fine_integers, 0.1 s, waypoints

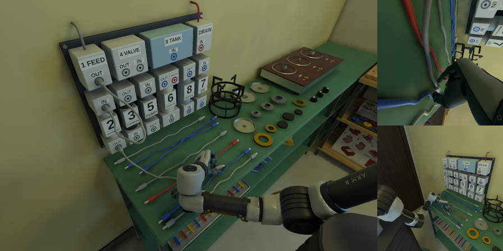R 380 -388 813, -69 -38 -62, 49 -87 0, 12, tips 13 28 124, 15 66 125, 7 43 74, -10 40 66, -21 39 59. Base. Camera 388 119 1481, 15 -73 -67, -98 -21 1
37956,-38846,81349,25605,6674,-12411,1174,1340,2791,12373,1523,6589,12537,663,4341,7421,-967,4042,6615,-2109,3936,5936,0,0,0

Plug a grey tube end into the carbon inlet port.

37892,-38920,81234,25694,6721,-12312,1197,1503,2733,12436,1501,6635,12526,658,4341,7430,-969,4044,6628,-2086,3937,5888,29,-22,-10
